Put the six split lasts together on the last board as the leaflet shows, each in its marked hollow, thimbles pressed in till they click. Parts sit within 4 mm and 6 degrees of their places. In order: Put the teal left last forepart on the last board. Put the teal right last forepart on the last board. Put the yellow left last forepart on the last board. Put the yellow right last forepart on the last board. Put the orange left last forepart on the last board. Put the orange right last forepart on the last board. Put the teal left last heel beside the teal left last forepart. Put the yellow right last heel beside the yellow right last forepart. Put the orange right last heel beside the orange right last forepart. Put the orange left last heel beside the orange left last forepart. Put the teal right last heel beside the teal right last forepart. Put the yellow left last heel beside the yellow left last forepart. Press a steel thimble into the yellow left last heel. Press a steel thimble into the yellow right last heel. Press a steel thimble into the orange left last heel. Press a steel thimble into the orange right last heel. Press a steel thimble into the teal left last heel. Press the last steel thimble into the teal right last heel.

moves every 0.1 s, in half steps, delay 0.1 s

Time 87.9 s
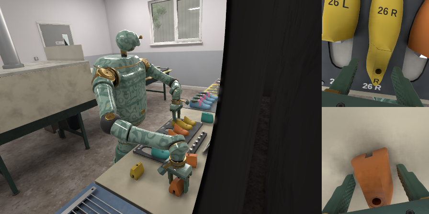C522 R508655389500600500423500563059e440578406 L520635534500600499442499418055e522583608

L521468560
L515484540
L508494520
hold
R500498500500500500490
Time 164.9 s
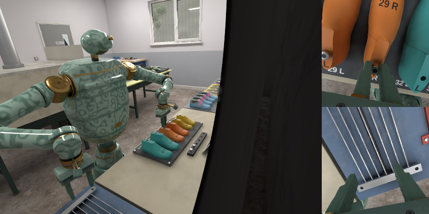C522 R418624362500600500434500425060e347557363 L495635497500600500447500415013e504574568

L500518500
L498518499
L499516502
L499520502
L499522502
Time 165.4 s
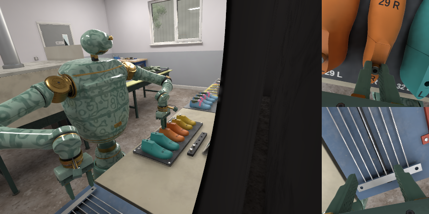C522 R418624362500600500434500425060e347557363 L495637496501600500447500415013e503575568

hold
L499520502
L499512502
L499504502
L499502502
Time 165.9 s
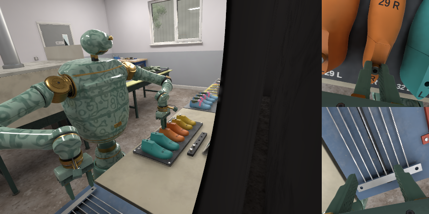C522 R418625362500600500434500425060e347557363 L495637496501600499447500415013e504575568

hold
hold
hold
L500500500500500500500
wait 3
L500500500500500500515
L501498498
L510486490
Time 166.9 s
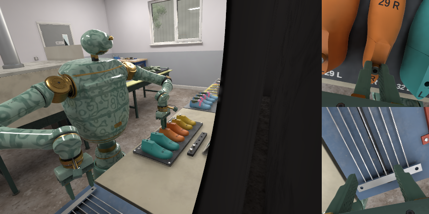C522 R418624362500600500434500425060e347557363 L495637496501600499447500415028e504575568

L527472475
L554476452
L576486429500500500504
L589494416
L594498413500500500500
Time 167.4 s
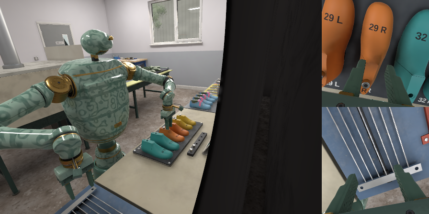C522 R418624362500600500434500425060e347557363 L508633485501600500447500415032e508574555

L596498414
L593500414
L585516423498500499500
L571532435
L542538461
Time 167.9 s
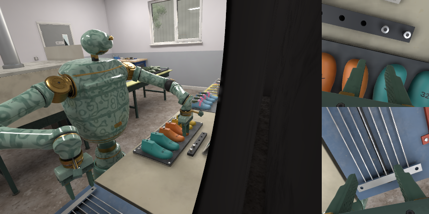C522 R418624362500600500434500425060e347557363 L531635463499600500447500415032e509576530

L519534484
L504522498
L500510500
hold
hold
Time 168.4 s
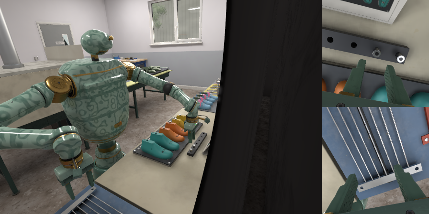C522 R418624362500600500434500425060e347557363 L535641460500600500447500415032e508578526

L507508497
L513518495
L516528492
L515530493
L508526496
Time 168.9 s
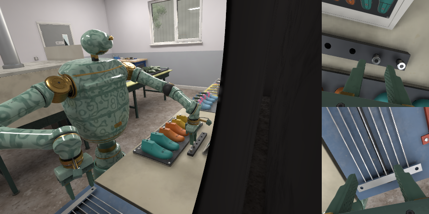C522 R418624362500600500434500425060e347557363 L538645458500600500447500415032e506579522

L503516500500500500490
L500508500
hold
hold
L500498500501500498478
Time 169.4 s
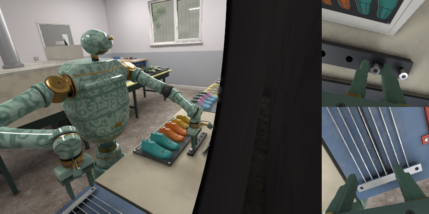C522 R418624362500600500434500425060e347557363 L538649458500600500447500415022e505580521

hold
hold
hold
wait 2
L499476502
L499450502
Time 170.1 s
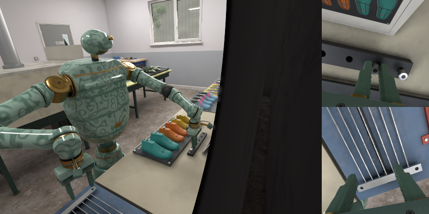C522 R418624362500600500434500425060e347557363 L538648458500600500447500415013e506580521

L500420500
L493402503
L467400511
L435418522
L407452534
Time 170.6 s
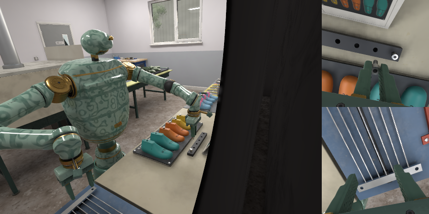C522 R418624362500600500434500425060e347557363 L534627459501600500447500415013e511571530

L391482543
L383498544500500503500
L381502543
L381502543e498504533
L381500543e497506522
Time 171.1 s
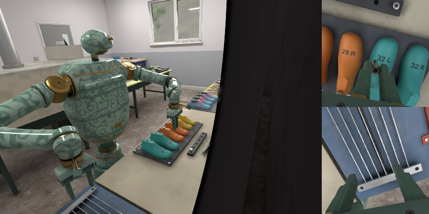C522 R418624362500600500434500425060e347557363 L506623470501600499447500415013e512570543

L390504540
L407506534
L434512524
L461514514
L481512506
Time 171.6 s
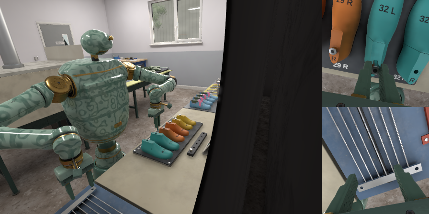C522 R418624362500600500434500425060e347557363 L483624478501600500447500415013e511572545

L493506503
hold
L500500500
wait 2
L500502500
L500506500
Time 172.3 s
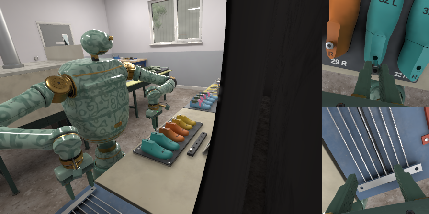C522 R418624362500600500434500425060e347557363 L482626478500600500447500415013e511573545

L499510502
L499510502
L500510500
L500510500
L500510500
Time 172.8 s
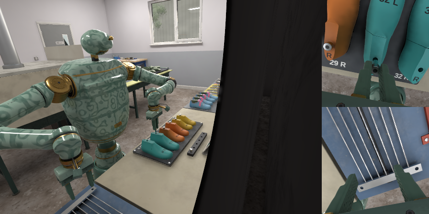C522 R418624362500600500434500425060e347557363 L482628478500600500447500415013e510574545

L499510502
L499508502
L500508500
L500508500
hold
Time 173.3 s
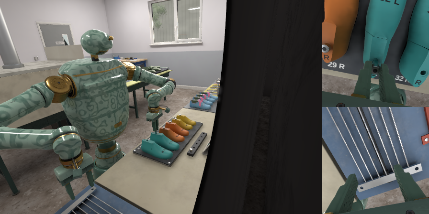C522 R418624362500600500434500425060e347557363 L482631478500600500447500415013e509576545

hold
hold
L500506500
L500516500
L499520502
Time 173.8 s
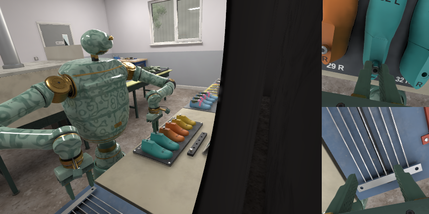C522 R418624362500600500434500425060e347557363 L482633478500600500447500415013e509577545

L500518500
L498516499
L498516499
L500520500e491520506
L500522500
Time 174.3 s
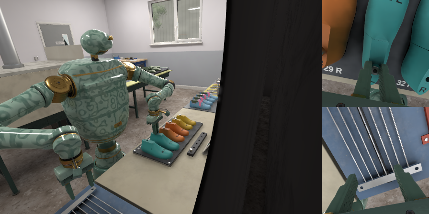C522 R418624362500600500434500425060e347557363 L482635478501600500447500415013e508579546

hold
hold
L500512500
L500504500
L500502500
hold
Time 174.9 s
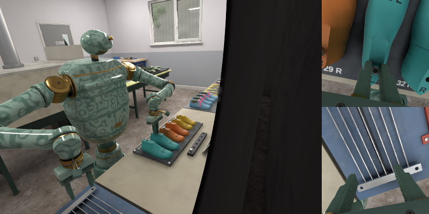C522 R418625362500600500434500425060e347557363 L482635478501600500447500415013e508580546

hold
hold
L500500500500500500500
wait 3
L500500500500500500515
L501496498
L513482492
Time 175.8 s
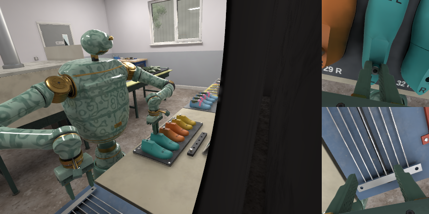C522 R418624362500600500434500425060e347557363 L482635478501600500447500415028e508579545

L531470480
L564472462
L593484446500500500504
L610494436
L615498432e500500448
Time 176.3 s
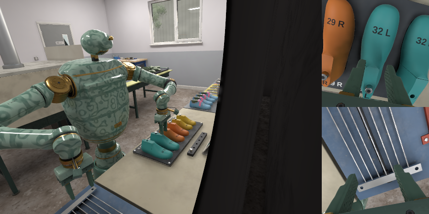C522 R418624362500600500434500425060e347557363 L500630467500600500447500415032e510575539

L616500430e495504438
L614504434
L601524442498500499500
L580546454
L546552474
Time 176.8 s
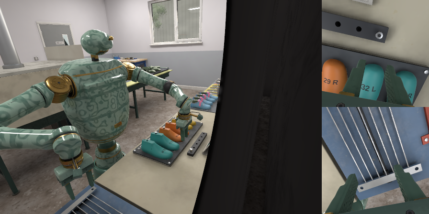C522 R418624362500600500434500425060e347557363 L527635451499600500447500415032e507576521

L517542490
L503524500
L499510502
hold
L500500500500500500500
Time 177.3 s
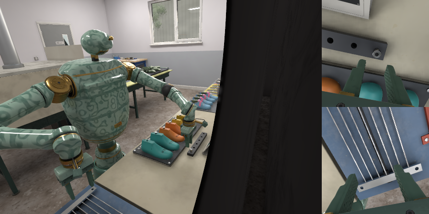C522 R418624362500600500434500425060e347557363 L529641450500600500447500415032e506579518

hold
hold
L509516494
L519532491
L516536492
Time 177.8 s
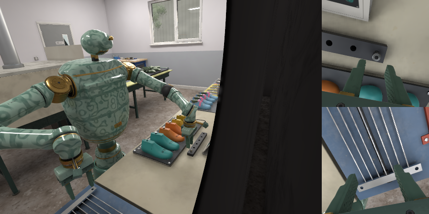C522 R418624362500600500434500425060e347557363 L531644449500600500447500415032e504580515

L508528496500500500490
L501516498
hold
L500500500
L500500500498500499478
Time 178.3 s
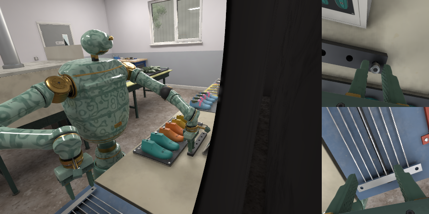C522 R418624362500600500434500425060e347557363 L532648448500600500447500415022e503581513

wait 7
L498500499
hold
hold
hold
L500476500
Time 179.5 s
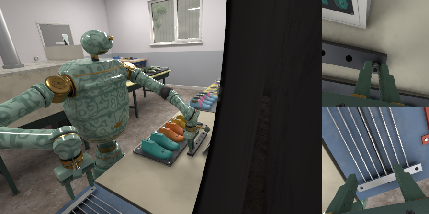C522 R418624362500600500434500425060e347557363 L532648448500600500447500415013e503581513

L498448499
L498416499
L492398501
L461402507
L425422513
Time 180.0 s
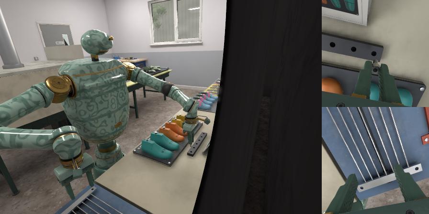C522 R418624362500600500434500425060e347557363 L531630448501600499447499415013e508573518

L396456519
L380484520
L374498521
L373500523
L372500521
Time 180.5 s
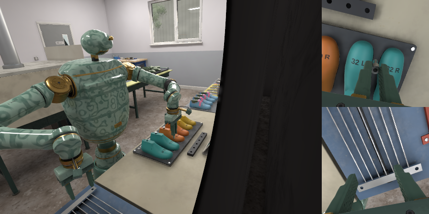C522 R418624362500600500434500425060e347557363 L503623453501600499447500415013e510572525

L372500521
L383502520e493504475
L400506517e491508471
L427510512e490512476
L458514507
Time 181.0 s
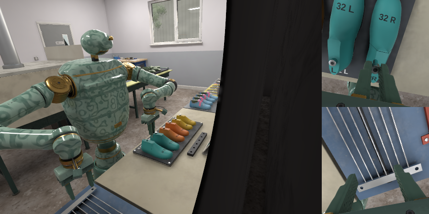C522 R418624362500600500434500425060e347557363 L473624457501600499447500415013e509573520

L480512503
hold
hold
hold
L500502500
L499506502
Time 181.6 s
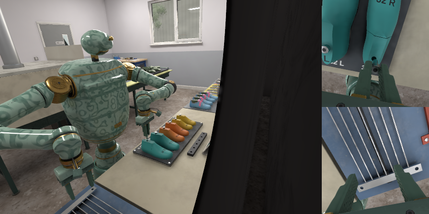C522 R418624362500600500434500425060e347557363 L470626458500600499447500415013e508574519

L498508503
L499508504
L500510503
L499510502
L499510502
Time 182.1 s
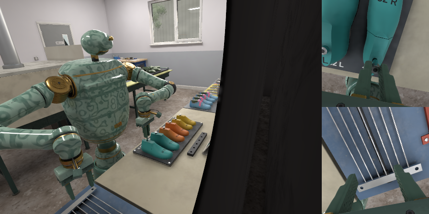C522 R418624362500600500434500425060e347557363 L470628458500600500447500415013e508576520

L500508500
L500508500
L500510500
L500508500
L500504500
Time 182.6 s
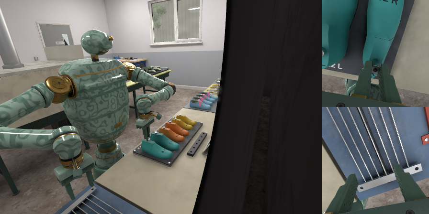C522 R418624362500600500434500425060e347557363 L470631458500600500447500415013e507578520

hold
L499500502
hold
L499504502
L500510500
L500516500
L500518500
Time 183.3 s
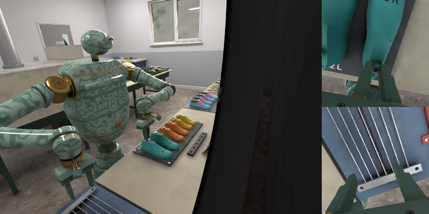C522 R418624362500600500434500425060e347557363 L470633458500600500447500415013e506579521

L500518500
L500518500
L500518500
L502522501
L502520501
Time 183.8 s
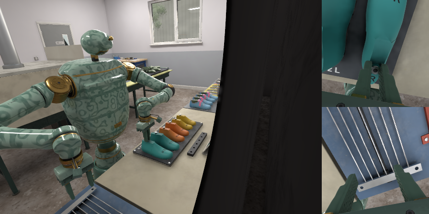C522 R418624362500600500434500425060e347557363 L470635458500600499447499415013e506581521

L502520501
L500516500
L500506500
L500500500
hold
hold
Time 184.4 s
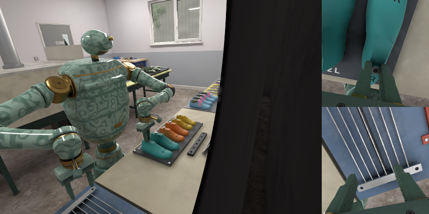C522 R418625362500600500434500425060e347557363 L470636458500600500447500415013e506580521

L500500500500500500515
L498496499
L496482502e501494498
L491462506
L486440510
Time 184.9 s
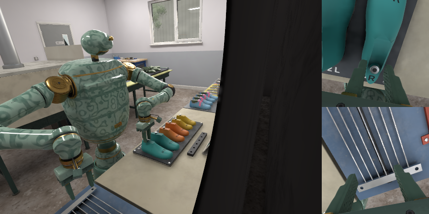C522 R418624362500600500434500425060e347557363 L469633458500600499447500415028e506578521

L483424510
L482420512
L483428510e513444485
L487446508
L491466506502500501500
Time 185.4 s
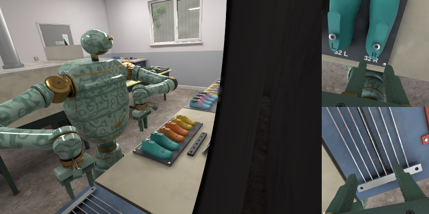C522 R418624362500600500434500425060e347557363 L465615461501600499447499415028e510564517

L495484504
L499494502
hold
hold
hold
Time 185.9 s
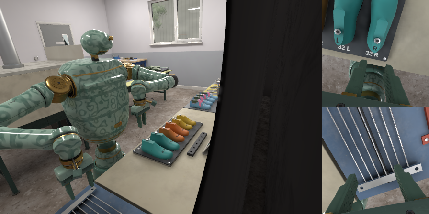C522 R418624362500600500434500425060e347557363 L464612461500600500447500415028e511562517

hold
hold
hold
hold
hold
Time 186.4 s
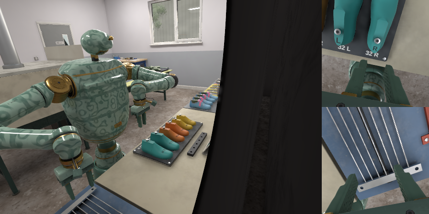C522 R418624362500600500434500425060e347557363 L464612461500600500447500415028e511562517

done
